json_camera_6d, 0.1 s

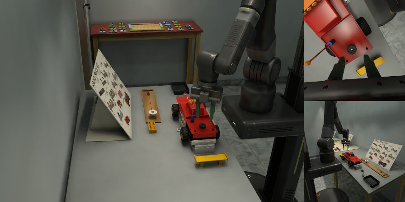R 204 56 1230, 0 89 46, 92 17 -34, 42. Base. Camera 776, 0 -88 -47
{"arm": {"position": [0.204, 0.056, 1.230], "rotation": [0.381, -0.427, 0.820, 0.924, 0.175, -0.339], "gripper": 0.042}, "base": [0.000, 0.000, 0.000]}

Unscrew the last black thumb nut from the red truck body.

{"arm": {"position": [0.202, 0.064, 1.247], "rotation": [0.276, -0.451, 0.849, 0.961, 0.132, -0.243], "gripper": 0.042}, "base": [0.000, 0.000, 0.000]}
